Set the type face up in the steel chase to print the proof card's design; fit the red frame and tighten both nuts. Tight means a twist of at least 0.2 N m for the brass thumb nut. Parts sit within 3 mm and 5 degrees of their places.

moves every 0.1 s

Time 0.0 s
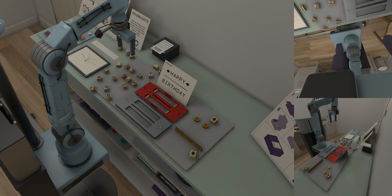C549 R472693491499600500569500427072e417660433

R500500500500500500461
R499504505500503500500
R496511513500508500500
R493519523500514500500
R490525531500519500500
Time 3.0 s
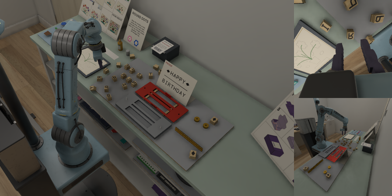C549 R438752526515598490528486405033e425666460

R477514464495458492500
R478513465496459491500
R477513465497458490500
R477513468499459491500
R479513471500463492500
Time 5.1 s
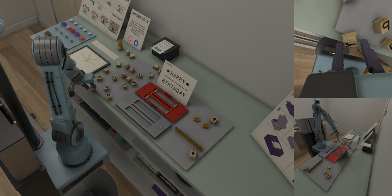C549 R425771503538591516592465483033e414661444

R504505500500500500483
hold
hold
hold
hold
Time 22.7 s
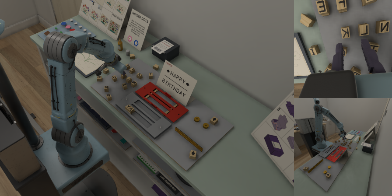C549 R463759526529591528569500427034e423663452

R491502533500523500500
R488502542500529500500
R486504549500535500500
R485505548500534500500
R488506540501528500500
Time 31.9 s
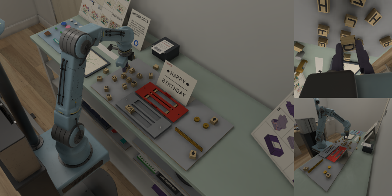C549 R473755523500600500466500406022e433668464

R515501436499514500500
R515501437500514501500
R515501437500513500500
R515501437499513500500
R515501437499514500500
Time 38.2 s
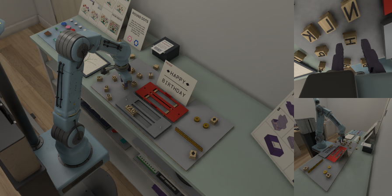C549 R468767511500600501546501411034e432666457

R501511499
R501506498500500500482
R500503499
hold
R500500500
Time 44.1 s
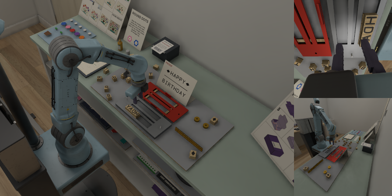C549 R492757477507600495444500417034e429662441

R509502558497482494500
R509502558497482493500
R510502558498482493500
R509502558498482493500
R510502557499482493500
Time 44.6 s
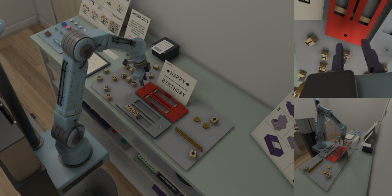C549 R497758508521598494475500403034e436667459

R509502557499482493500
R509503552500484493500
R507504543500487494500
R505508529500491496500
R503511516500494497500
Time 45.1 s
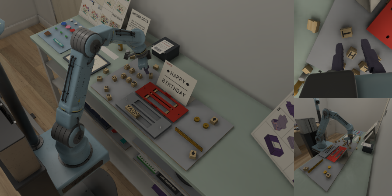C549 R500761531531595500500500400034e440674473

R502507505
R501502501
hold
hold
R504503500
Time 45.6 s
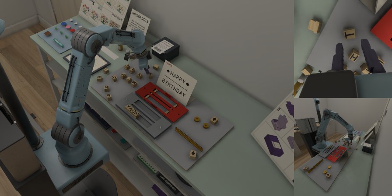C549 R501762532532595500501500400034e441675474

R507507500
R505509500
R501510500
R502512500
R504514500
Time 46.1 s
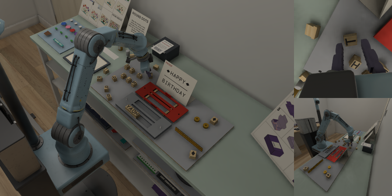C549 R503768532532595500501500400034e443677477

R503510498
R502505498500499500482
R501502498
hold
hold
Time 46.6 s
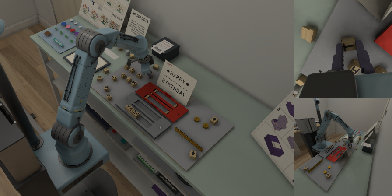C549 R504770531532595501502500400023e444678477

hold
hold
R500498500500501500490
R500488500
R500476498500502500500
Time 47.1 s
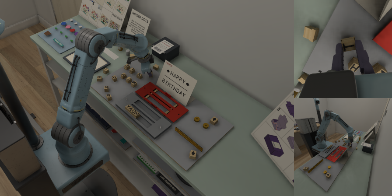C549 R504766531532595500501500400022e444677477

R498466487501507501500
R497464474500513501500
R494476455500517500500
R492493443500518500500
R492500436500518501500
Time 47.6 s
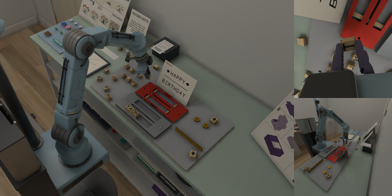C549 R501755510530595493474501403022e436669464

R492502435500519501500
R491503435499519500500
R491502435499519500500
R491502436500519501500
R491502436500518501500
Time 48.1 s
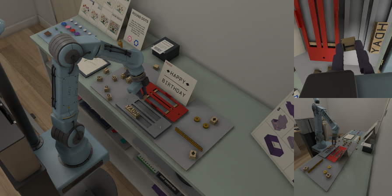C549 R497756475525595483442501418022e428663446

R492503443499516501500
R494505450499515500500
R496510467500510500500
R497513482500506500500
R499509493
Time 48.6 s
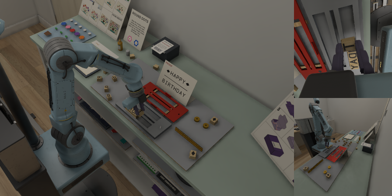C549 R494760456521595478427500431022e425661438

hold
R500500499
hold
R500500500499500501500
R500504500496500503500
R499509499494500505500
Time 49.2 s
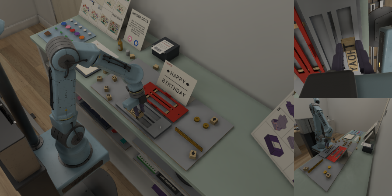C549 R494762455518595474427495431022e427662439

R500512499494500505500
R500511500496500504500
R500509501
R500507501
R499504502
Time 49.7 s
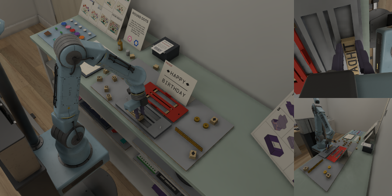C549 R494766455514594470428489432022e432663446

R499502503501500499500
R498502503503500497500
R497503503505500495500
R498503503505500495500
R499502501504500496500
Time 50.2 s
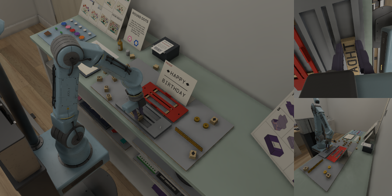C549 R493768456520595475427497432022e430663444

R499502501
hold
hold
R500500500500500500500
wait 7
R500500500500500500510
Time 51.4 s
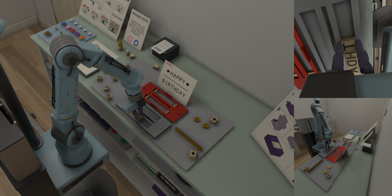C549 R493768456521595476427498431022e429662443

R500500500500500500508
hold
hold
hold
R500499502
R499495503501499500500
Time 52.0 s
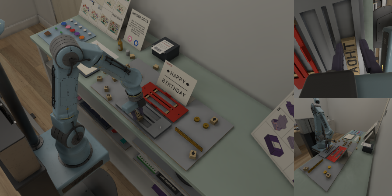C549 R493767456521595476427498431031e429662443

R499485503501496500500
R496477505501490501500
R487476516502478503500
R476480529502467504503
R466490538502461504500
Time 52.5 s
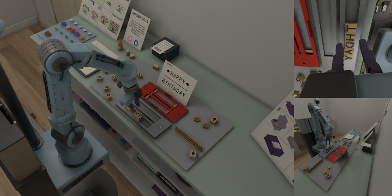C549 R487757464523596486452499412031e421660433

R460498544502457505500
R459502544501456506500
R457502545500455506500
R457502545499456506500
R457502545499455506500
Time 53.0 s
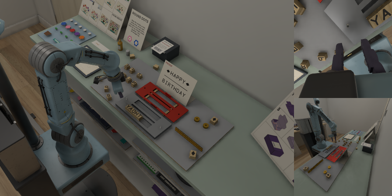C549 R465757487517598504532499405034e417660431

R457503545498455506500
R458503543496456505500
R457502543495456505500
R458502542495457504500
R463503538495461503500
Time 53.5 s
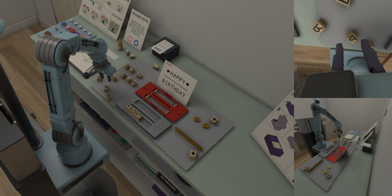C549 R441758511503600505592499460034e418661444

R470505531496467502500
R479509521497477501500
R488511512499487500500
R496508505500494500500
R499503501
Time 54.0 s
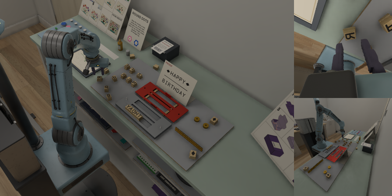C549 R431762521500600500600500498034e419664455

hold
hold
R501507500
R501515500500500500500
R501517501
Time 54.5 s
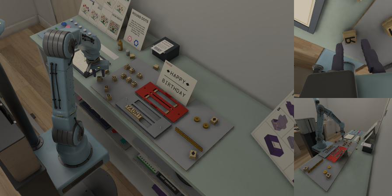C549 R432766521500600500600500498034e419664457

R500515500
R501511500
R502506500500500500482
hold
hold
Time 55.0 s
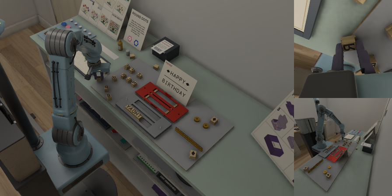C549 R432770521500600500600500498023e420665460

hold
hold
hold
R500498500500500500490
R500489500
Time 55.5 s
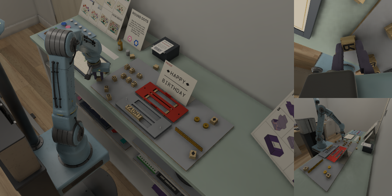C549 R432769521500600500600500498022e420665460

R501478499500503500500
R507468492500515500500
R515464484500528500500
R526475472500535500500
R536490462500539501500
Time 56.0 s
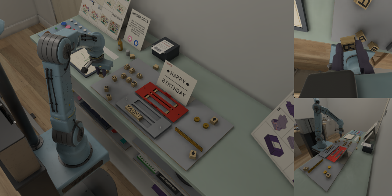C549 R441755512500600501590500456022e418662447

R541499457500540501500
R541501457499540500500
R541502457499540500500
R541502456499540500500
R541501456499540500500
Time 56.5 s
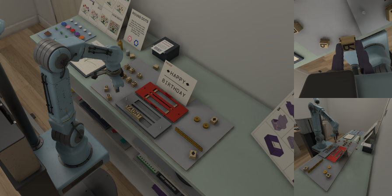C549 R463756488500600500534500406022e419660436

R541501457500539500500
R541502457500539500500
R541502456499540500500
R541501457499540500500
R541501457500540500500
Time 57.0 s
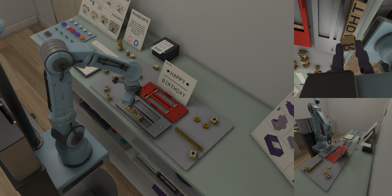C549 R485756465499600500461500408022e423661435

R536503462500535500500
R530505467500530500500
R521509478499521500500
R511511488499511499500
R505508495500505499500
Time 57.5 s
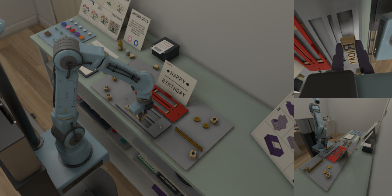C549 R497760452499600500427500431022e431662439

R501503499
hold
hold
R500505499497499503500e506503511
R500510499494499506500
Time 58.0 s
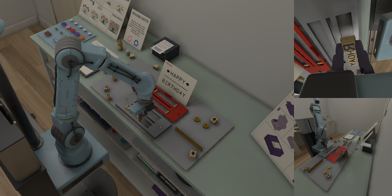C549 R497762452497600497427496431022e433663441

R500512500494500506500
R500510499496500504500
R500509500
R500508501
R499504502
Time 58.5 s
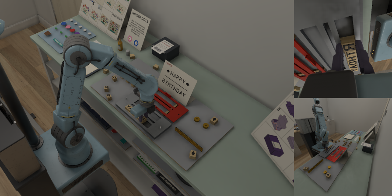C549 R497767452492599493428489432022e438665447

R499502503501500499500
R498502503503500497500
R497503503505500495500
R498503502505500495500
R499502501503500496500
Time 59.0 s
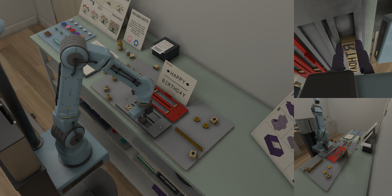C549 R496768453498600499427498431022e436664445

hold
R499501501501500500500
hold
hold
R500500500500500500500
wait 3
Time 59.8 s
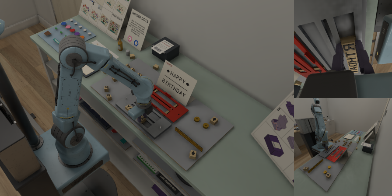C549 R496768453500600499427499431022e435664444

R500500500500500500510
R500500500500500500508
hold
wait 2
R500499501
R501496502
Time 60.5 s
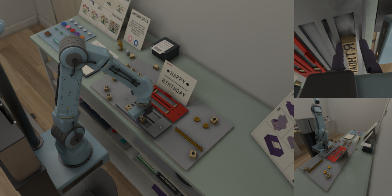C549 R496768453500600499427499431031e435664444

R500488502500500501500
R499479502
R492475513
R483477529501500500503
R476487542
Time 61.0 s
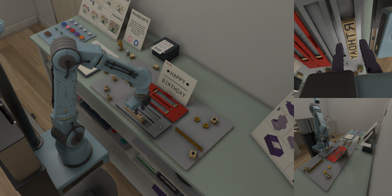C549 R492758460499600500427499431031e428662439

R472497550500499500500
R469503554
R468503554
R468503554501499500500
R469503553
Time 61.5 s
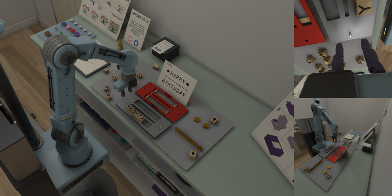C549 R476758488499600499428499430034e424662444

R469503553
R469504553
R469504554
R469503554500499500500
R469503553
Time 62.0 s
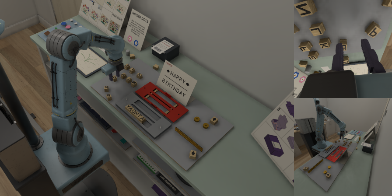C549 R459759517500600499429499430034e423665458

R469503552501499500500
R471504549
R475505543
R483508531
R490511518
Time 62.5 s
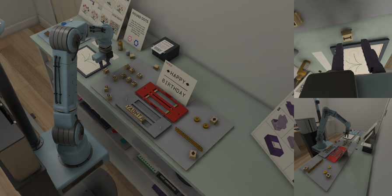C549 R444762541500600499429499430034e420671474

R497508507
R499504502
hold
R500500500
R501500500
